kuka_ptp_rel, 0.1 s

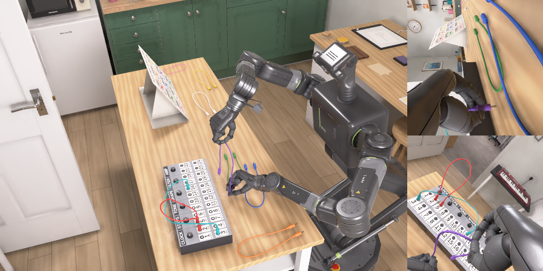R joints 128 11 -87 76 85 -83 55, 572 31 288, 0 0 -100, 98 19 -1, 0, tips 18 40 107, 19 52 108, 7 45 63, -10 43 56, -22 41 51. L joints 97 46 -103 114 29 -21 1, 555 42 40, 76 -15 -63, 8 99 -14, 4, tips 15 -35 124, 24 -55 126, 7 -54 125, -10 -41 58, -21 -39 53. Torso joints 176. Base. Camera 915 1067 1213, -20 -75 -63, -95 30 -6

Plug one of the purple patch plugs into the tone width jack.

R: GRIP(0.5)
L: GRIP(0.0)
